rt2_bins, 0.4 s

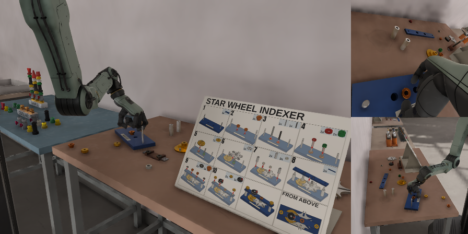R 427 336 42, -9 10 -99, 69 -71 -14, 29, tips 22 23 130, 22 90 132, 8 52 90, -13 48 79. Base. Camera 7 -821 442, 47 84 -27, 87 -49 -1

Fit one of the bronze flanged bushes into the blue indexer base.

0 127 129 141 111 112 129 171 127 126 131 127 131 132 128 128 128 128 128 128 128 128 128
